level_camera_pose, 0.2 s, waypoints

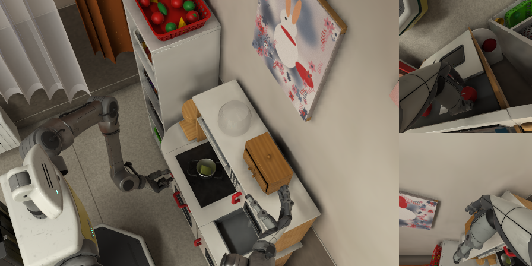R 181 1239 467, -30 -13 95, 88 35 32, 104, tips 9 -10 133, 25 112 135, 7 113 135, -11 113 131. L -153 1884 805, 90 1 43, -10 -97 22, 19, tips 15 -27 134, 17 -75 136, 7 -48 68, -11 -46 60. Camera 2450, -1 88 47, 100 1 0
R545810367470487595588535532104t500500500i500500500m500500500r500500500 L462971451590501543490403522019t500500500i500500500m500500500r500500500

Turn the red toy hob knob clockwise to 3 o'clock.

L462971451590500544490403522004t500487496i502516496
